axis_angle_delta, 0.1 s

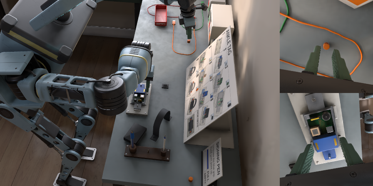R 428 -7 48, -1 -1 -100, -100 -6 2, 54. L 599 400 50, 13 4 -99, 27 -96 0, 25. Base. Camera 616 -924 1054, -13 66 -74, 98 20 0

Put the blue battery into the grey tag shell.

right position: 0.7 0.0 0.4; rotation: 0.61 -0.79 0.00 1.1
left position: 0.0 0.0 0.0
